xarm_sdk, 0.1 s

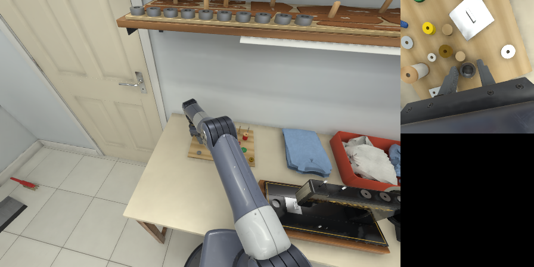R 624 279 32, -4 -27 -96, -99 14 0, 40. Base. Camera 19 170 766, 65 13 -75, 20 -98 0
arm.set_servo_cartesian([624.3, 279.2, 32.4, 179.9, -16.1, -97.9])
arm.set_gripper_position(310)
base.move(0.0, 0.0, 0.0)

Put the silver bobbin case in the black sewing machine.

arm.set_servo_cartesian([624.2, 279.4, 32.5, 179.8, -16.1, -97.9])
arm.set_gripper_position(196)
